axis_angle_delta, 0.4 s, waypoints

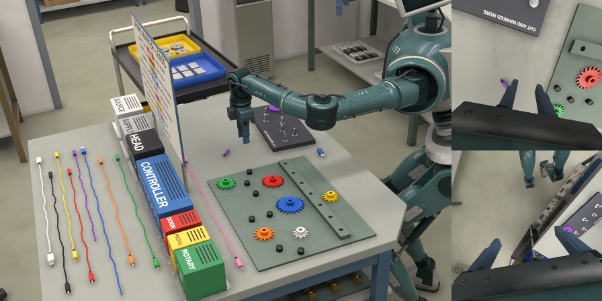R 355 -218 351, 0 0 -100, 0 100 0, 110. L 548 349 89, 0 -1 -100, -65 76 -1, 36. Base. Camera -63 1774 986, 37 -77 -52, -92 -38 -8

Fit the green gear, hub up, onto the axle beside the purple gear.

right position: 0.0 0.0 0.0
left position: 0.2 15.4 -1.7; rotation: 0.90 0.38 0.21 0.2
